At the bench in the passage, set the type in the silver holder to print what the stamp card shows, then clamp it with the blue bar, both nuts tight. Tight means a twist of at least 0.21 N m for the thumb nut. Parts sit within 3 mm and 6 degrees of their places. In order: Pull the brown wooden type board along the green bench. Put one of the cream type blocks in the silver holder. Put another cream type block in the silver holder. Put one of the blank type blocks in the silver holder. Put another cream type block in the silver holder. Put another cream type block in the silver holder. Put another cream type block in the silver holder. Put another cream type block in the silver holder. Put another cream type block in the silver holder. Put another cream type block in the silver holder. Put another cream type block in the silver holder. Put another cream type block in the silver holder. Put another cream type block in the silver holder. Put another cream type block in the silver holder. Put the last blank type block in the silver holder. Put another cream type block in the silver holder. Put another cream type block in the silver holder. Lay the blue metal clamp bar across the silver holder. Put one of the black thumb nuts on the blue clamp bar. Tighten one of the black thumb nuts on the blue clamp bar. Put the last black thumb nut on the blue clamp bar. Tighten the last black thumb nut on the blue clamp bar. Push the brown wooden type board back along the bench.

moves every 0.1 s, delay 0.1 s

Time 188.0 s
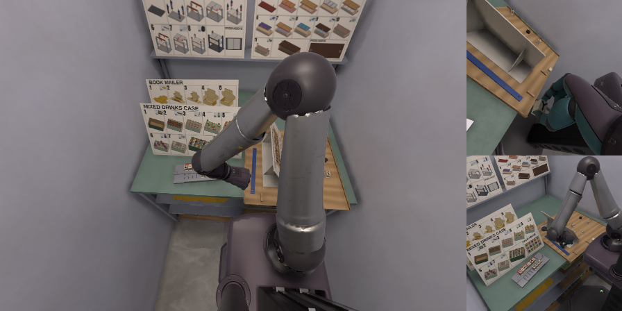C557 R503663323505600501599495512010t515529624i515563625m506545563r490542556l478541551e525539307 E503557

R432517519500462499500
R433518521500461498500
R434518523501461498500
R435519525502461498500
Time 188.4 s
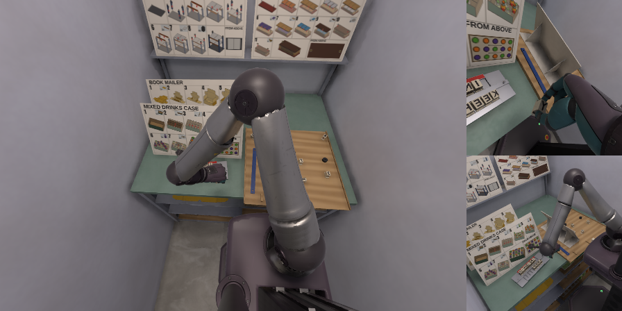C557 R479669330507600502583493555010t515529624i515563625m506545563r490542556l478541551e510549314 E503557

R435519526502461499500
R437520526503461499500
R440522526503460499500
R445523525504461499500
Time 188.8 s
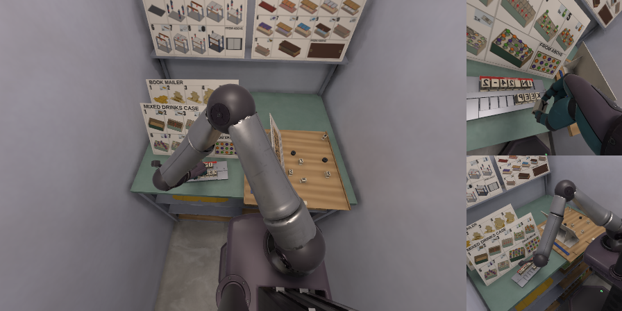C557 R456676339507600507549490587010t515529624i515563625m506545563r490542556l478541551e499559317 E503557

R453523522503464500500
R463523518503469501500
R475521513502474501500
R485518509502480501500
